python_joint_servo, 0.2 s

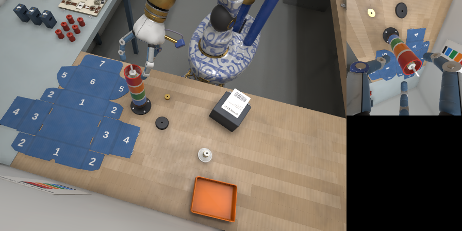R joints 25 -2 8 106 0 49 0, 501 -138 250, 43 -14 -89, 85 -26 46, 84, tips 0 -43 147, 47 27 146, -47 27 147. Torso joints 415. Base. Camera 797 107 718, -37 -14 -92, -46 88 5
arm.servo_j([0.441, -0.036, 0.139, 1.842, -0.004, 0.862, -0.002])
arm.gripper.move(0.084)
arm.move_thumb(0.000, -0.043, 0.147)
arm.move_index(0.047, 0.027, 0.146)
arm.move_middle(-0.047, 0.027, 0.147)
torso.move(0.415)
base.move(0.000, 0.000, 0.000)

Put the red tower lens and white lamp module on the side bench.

arm.servo_j([0.437, -0.004, 0.141, 1.855, -0.014, 0.817, 0.008])
arm.gripper.move(0.075)
arm.move_thumb(0.000, -0.037, 0.147)
arm.move_index(0.042, 0.024, 0.146)
arm.move_middle(-0.043, 0.025, 0.147)
